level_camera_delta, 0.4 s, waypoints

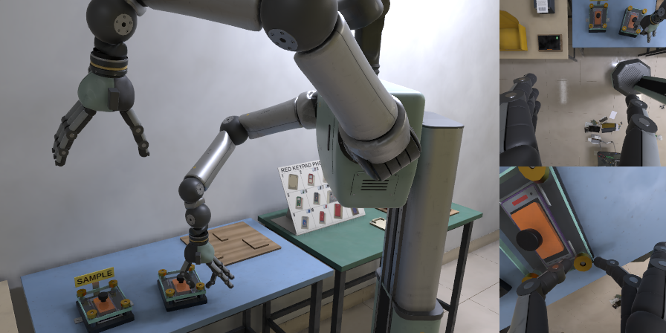R -146 746 1178, 1 100 1, 100 -1 4, 32, tips 0 -26 145, 23 99 132, 0 24 146, -23 96 135. L -264 201 751, -20 97 16, 86 9 50, 126, tips 0 76 145, 23 -74 147, 0 -74 147, -23 -74 147. Base. Camera 1588, 0 29 96, 100 -1 0

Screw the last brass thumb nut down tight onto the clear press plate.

R500500500500390499490t500505500i500504497m500495500r500506495 L500500500 B500500500
